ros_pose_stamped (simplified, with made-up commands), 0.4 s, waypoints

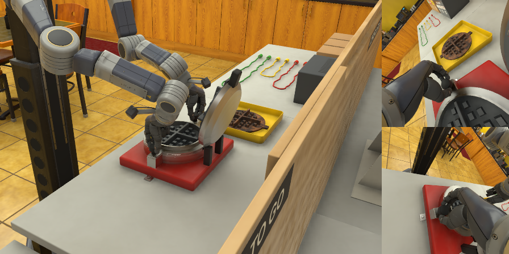R 501 -126 901, 0 0 -100, -79 62 0, 23, tips 14 29 124, 24 68 125, 6 67 125, -10 40 63, -21 39 56. L 500 128 901, 0 0 -100, -4 -100 0, 23, tips 15 -29 124, 24 -66 125, 6 -67 125, -9 -40 62, -21 -39 56. Base. Camera 1051 -922 1484, -42 78 -47, 87 49 3
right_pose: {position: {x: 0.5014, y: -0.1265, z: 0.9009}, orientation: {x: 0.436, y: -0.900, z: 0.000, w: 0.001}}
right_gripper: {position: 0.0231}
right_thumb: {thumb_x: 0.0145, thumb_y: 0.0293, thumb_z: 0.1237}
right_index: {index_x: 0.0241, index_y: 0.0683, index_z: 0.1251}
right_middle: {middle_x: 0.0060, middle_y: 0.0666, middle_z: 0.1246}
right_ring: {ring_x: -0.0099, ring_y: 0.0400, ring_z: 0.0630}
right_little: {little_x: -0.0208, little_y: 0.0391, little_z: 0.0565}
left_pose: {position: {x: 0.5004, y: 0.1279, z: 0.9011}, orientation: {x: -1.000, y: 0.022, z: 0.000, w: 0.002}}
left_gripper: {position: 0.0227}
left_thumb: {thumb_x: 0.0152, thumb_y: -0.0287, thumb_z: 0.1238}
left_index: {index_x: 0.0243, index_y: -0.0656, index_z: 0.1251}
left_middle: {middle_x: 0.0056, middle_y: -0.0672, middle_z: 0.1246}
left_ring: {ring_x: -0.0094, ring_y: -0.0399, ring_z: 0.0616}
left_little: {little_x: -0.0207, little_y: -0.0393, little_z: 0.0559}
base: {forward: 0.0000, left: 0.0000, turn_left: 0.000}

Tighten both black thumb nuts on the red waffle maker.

right_pose: {position: {x: 0.4989, y: -0.1289, z: 0.9001}, orientation: {x: 0.024, y: -1.000, z: 0.001, w: 0.001}}
right_gripper: {position: 0.0079}
right_thumb: {thumb_x: 0.0181, thumb_y: 0.0567, thumb_z: 0.1134}
right_index: {index_x: 0.0218, index_y: 0.0526, index_z: 0.1203}
right_middle: {middle_x: 0.0058, middle_y: 0.0519, middle_z: 0.1187}
right_ring: {ring_x: -0.0099, ring_y: 0.0401, ring_z: 0.0589}
right_little: {little_x: -0.0202, little_y: 0.0398, little_z: 0.0542}
left_pose: {position: {x: 0.4979, y: 0.1281, z: 0.9019}, orientation: {x: -0.902, y: 0.433, z: 0.002, w: 0.001}}
left_gripper: {position: 0.0081}
left_thumb: {thumb_x: 0.0169, thumb_y: -0.0537, thumb_z: 0.1148}
left_index: {index_x: 0.0217, index_y: -0.0520, index_z: 0.1212}
left_middle: {middle_x: 0.0054, middle_y: -0.0551, middle_z: 0.1208}
left_ring: {ring_x: -0.0104, ring_y: -0.0409, ring_z: 0.0571}
left_little: {little_x: -0.0207, little_y: -0.0398, little_z: 0.0530}
base: {forward: -0.0001, left: 0.0000, turn_left: 0.000}
